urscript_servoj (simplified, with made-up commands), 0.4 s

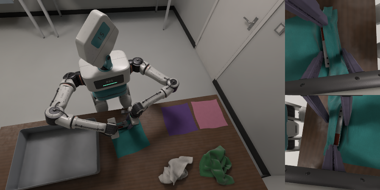R joints 109 20 -112 90 129 -78 -27, 396 -44 850, -32 12 -94, 94 -5 -33, 2. L joints 91 37 -93 114 95 -73 -17, 389 51 817, -2 -27 -96, -100 7 0, 60. Torso joints 249. Base. Camera 752 -38 1888, -46 23 -86, 35 93 6
right: servoj([1.9012, 0.3474, -1.9574, 1.5658, 2.2519, -1.3639, -0.4706])
right: rq_move(252)
left: servoj([1.5904, 0.6406, -1.6183, 1.9937, 1.6553, -1.2657, -0.3037])
left: rq_move(136)
set_torso([0.249])
set_base([0.000, 0.000, 0.0000])

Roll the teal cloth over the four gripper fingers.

right: servoj([1.9008, 0.3472, -1.9573, 1.5649, 2.2524, -1.3646, -0.4715])
right: rq_move(255)
left: rq_move(152)
set_base([0.000, 0.000, 0.0002])
